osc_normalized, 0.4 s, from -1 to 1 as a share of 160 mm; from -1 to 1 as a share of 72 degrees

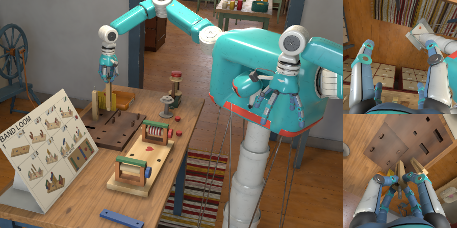R 301 -632 221, 1 0 -100, 52 -85 0, 13, tips 0 -13 121, 16 0 122, 0 14 121, -16 0 122. L 348 270 434, 0 0 -100, 0 -100 0, 126, tips 0 73 123, 73 0 123, 0 -73 123, -73 0 123. Base. Camera 1258 755 915, -63 -63 -46, -73 68 6

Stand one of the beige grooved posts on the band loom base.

[-0.087, 0.563, 0.194, 0.000, 0.000, 0.000, 1.00, 0.000, 0.000, 0.000, 0.000, 0.000, 0.000, 0.000, 0.000, 0.000, 0.000, 0.000, 0.000, 0.000, 0.000, 0.000, 0.000, 0.000, 0.000, -1.00, 0.000, 0.000, 0.000, 0.000, 0.000, 0.000, 0.000, 0.000, 0.000, 0.000, 0.000, 0.000, 0.000, 0.000, 0.000]
